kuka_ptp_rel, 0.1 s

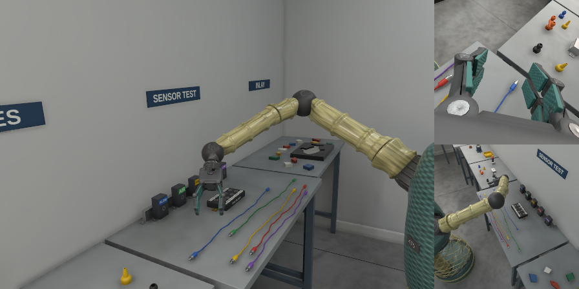R joints 128 41 42 96 -3 -48 95, 790 -105 160, 0 80 -60, 100 0 0, 68. Torso joints 530. Base. Camera 666 799 590, 9 -97 -23, -100 -9 -4

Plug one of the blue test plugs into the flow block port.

PTP_REL {A1 -1.00, A2 0.94, A3 0.51, A4 1.09, A5 1.44, A6 3.90, A7 -0.04}
GRIP(63.9)
